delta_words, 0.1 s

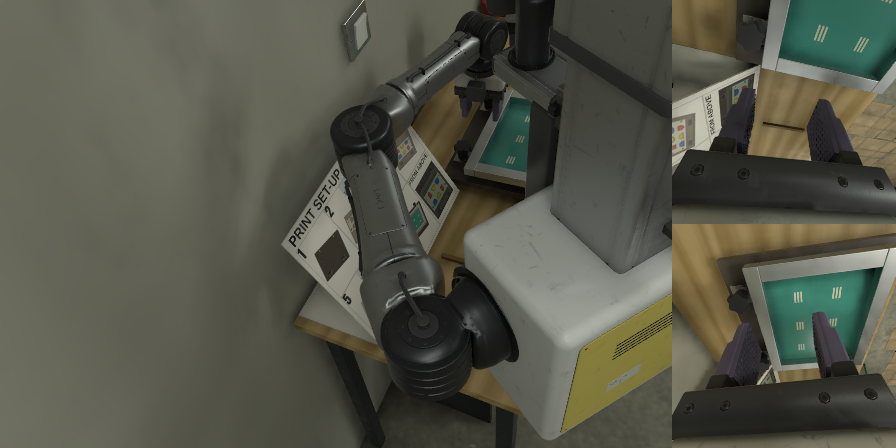R 266 832 1145, 0 100 0, 91 0 -41, 52. L 136 832 960, 0 100 0, 91 0 -42, 52. Base. Camera 1041, -15 75 64, 98 20 0

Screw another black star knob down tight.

done
